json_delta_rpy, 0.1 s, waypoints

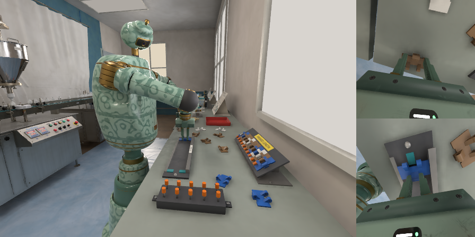R 312 69 33, -1 2 -100, 100 0 -1, 19. L 262 348 27, -1 0 -100, 17 -99 0, 42. Base. Camera 405 -893 365, -13 97 -21, 99 13 -2

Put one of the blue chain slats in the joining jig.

{"right": {"position": {"x": 1.6, "y": 1.7, "z": -5.5}, "rotation": {"roll": -0.8, "pitch": -0.1, "yaw": -0.1}, "grip": 0.10}, "left": {"position": {"x": 0.3, "y": -0.1, "z": -5.9}, "rotation": {"roll": -0.1, "pitch": -0.6, "yaw": -0.2}}, "base": {"forward": 0.1, "left": -0.1, "turn_left": 0.0}}
